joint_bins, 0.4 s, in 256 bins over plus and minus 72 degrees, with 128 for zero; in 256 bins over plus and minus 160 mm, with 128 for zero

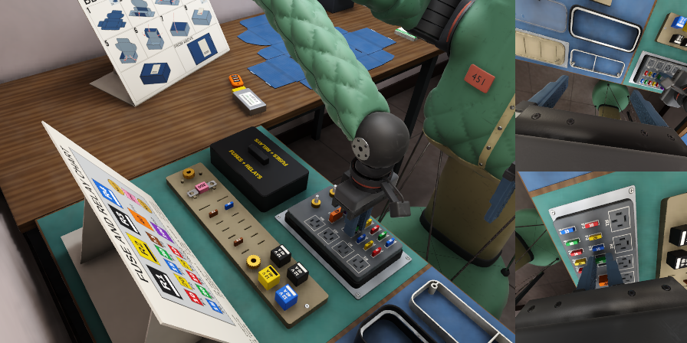R joints 118 23 -118 119 -74 64 -3, 607 27 60, 0 0 -100, 100 -2 0, 18. L joints 116 60 -92 120 -69 101 -118, 615 283 279, 0 0 -100, 0 -100 0, 110. Torso joints 466. Camera 1098 324 686, -47 -57 -68, -79 61 3

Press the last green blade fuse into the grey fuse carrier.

128 128 128 128 128 128 128 22 128 128 128 128 128 128 128 255 128
